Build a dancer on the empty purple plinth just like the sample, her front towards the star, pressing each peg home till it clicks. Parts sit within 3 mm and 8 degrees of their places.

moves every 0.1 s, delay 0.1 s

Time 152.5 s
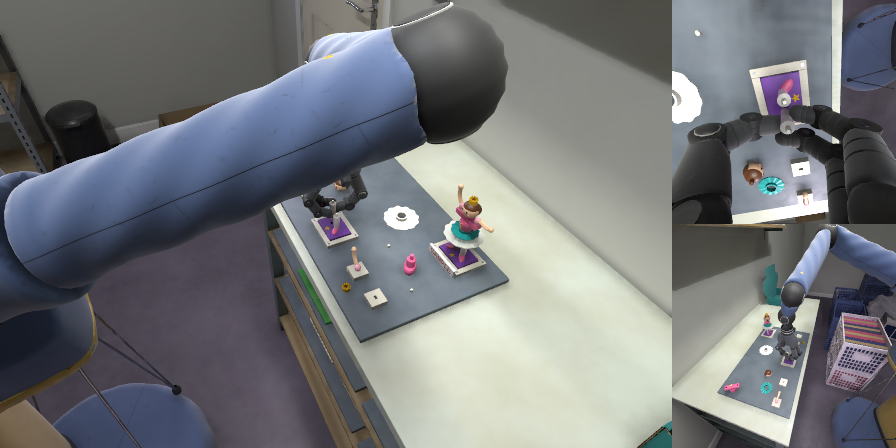C544 R501678444495600498402495480000t500487658i515515661m485500655e523548348

Rt500506497i500487493m500502502
Rm500502501
R499501501499502500500
R498503501498504500500
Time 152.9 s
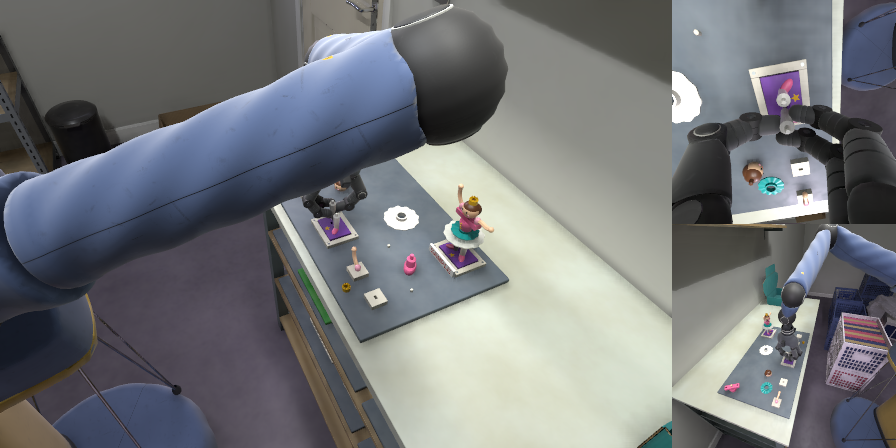C544 R501678444495600498402495480000t500487659i515515661m485501657e523548348

R498504501498503500500
R498503500
R499502500
R499502500
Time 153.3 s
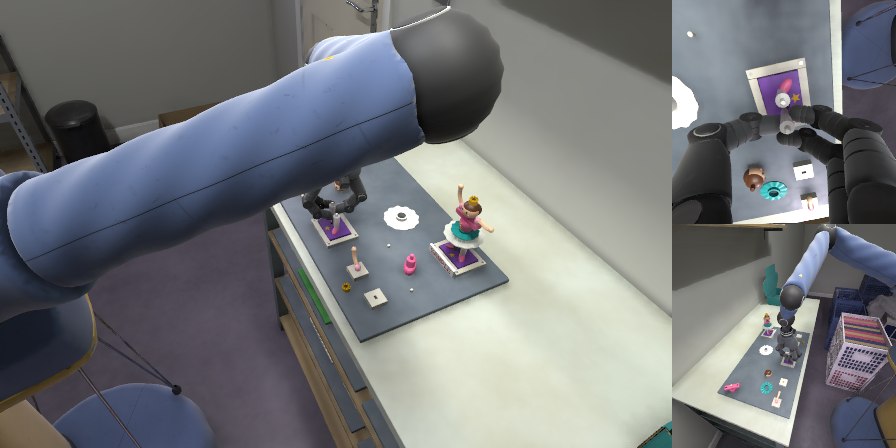C544 R500680444495600496402494484000t500487659i515515661m485502656e523549350

R499502500
R499501500
R499501500t500507496i500487492
Rt500509495i500485491m500498499
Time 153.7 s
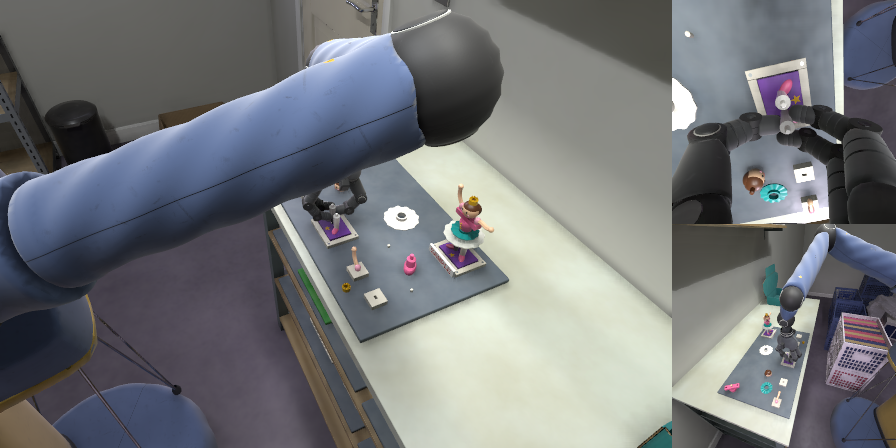C544 R501681444495600496402495484000t500487658i515515661m485502656e523550350

Rt500511494i500484490m500497498
Rt500512493i500482489m500496497
R498500500t500515491i500480487m500495496
R498498500i500479487m500494496
R498496500m500494497
Rt500512494i500481489m500497499
